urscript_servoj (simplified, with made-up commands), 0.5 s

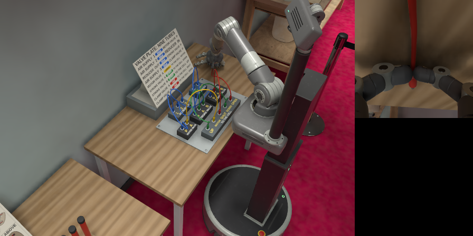R joints 22 63 -21 83 20 19 -76, 617 -453 847, 20 -33 -92, 93 35 7, 0, tips 0 -14 158, 30 121 160, 0 9 162, -30 124 157. Torso joints 860. Base. Camera -273 1207 2344, 39 -54 -74, -81 -59 0
servoj([0.3828, 1.1072, -0.3580, 1.4470, 0.3504, 0.3396, -1.3259])
rq_move(255)
set_thumb([0.000, -0.014, 0.158])
set_index([0.030, 0.121, 0.160])
set_middle([0.000, 0.009, 0.162])
set_ring([-0.030, 0.124, 0.157])
set_torso([0.860])
set_base([0.000, 0.000, 0.0000])

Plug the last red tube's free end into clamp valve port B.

servoj([0.3844, 1.1133, -0.3554, 1.4427, 0.3521, 0.3387, -1.3250])
set_thumb([0.000, 0.005, 0.147])
set_index([0.030, 0.111, 0.168])
set_middle([0.000, -0.021, 0.139])
set_ring([-0.030, 0.114, 0.166])
set_base([0.000, 0.000, -0.0001])
